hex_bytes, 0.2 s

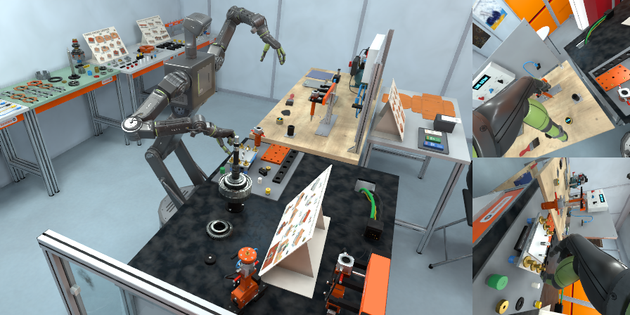R 7 857 1409, 55 76 -34, 57 -4 82, 24, tips 15 20 124, 15 74 126, 6 44 74, -10 41 65, -22 39 59. L 213 551 1866, 0 100 0, -92 0 39, 96, tips 15 12 123, 21 -106 124, 4 -106 125, -13 -107 122, -28 -104 102. Base. Camera 1834, 2 54 84, 100 -3 0

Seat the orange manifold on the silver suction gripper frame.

710848714800800800A67800800800800800800800800800800800800800800800800800800800800800000800800800800800800800800800800800800800800800800800800
